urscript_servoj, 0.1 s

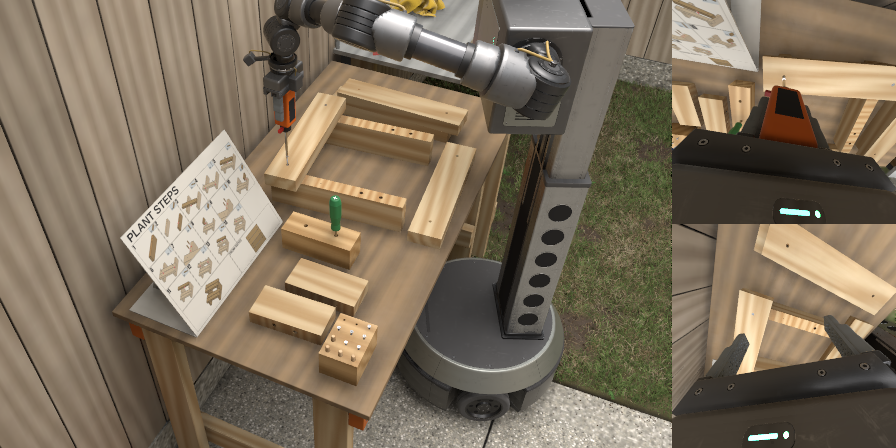R joints 119 43 -118 127 -71 13 68, 427 -289 313, 0 0 -100, -97 -23 0, 106. L joints 108 -6 -121 62 -68 31 -48, 607 29 300, 1 0 -100, -46 -89 -1, 42. Torso joints 804. Base. Camera 443 1493 1338, 2 -72 -70, -100 -2 0
servoj([2.0851, 0.7430, -2.0681, 2.2213, -1.2412, 0.2183, 1.1888]) # right
rq_move(10) # right
servoj([1.8883, -0.1128, -2.1179, 1.0858, -1.1893, 0.5367, -0.8341]) # left
rq_move(158) # left
set_torso([0.804])
set_base([0.000, 0.000, 0.0000])

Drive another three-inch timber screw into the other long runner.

servoj([2.0818, 0.7378, -2.0698, 2.2018, -1.2416, 0.2248, 1.1746]) # right
servoj([1.8525, -0.1211, -2.1377, 1.0604, -1.1680, 0.5361, -0.8552]) # left
rq_move(195) # left
set_torso([0.803])
set_base([0.000, 0.000, 0.0003])
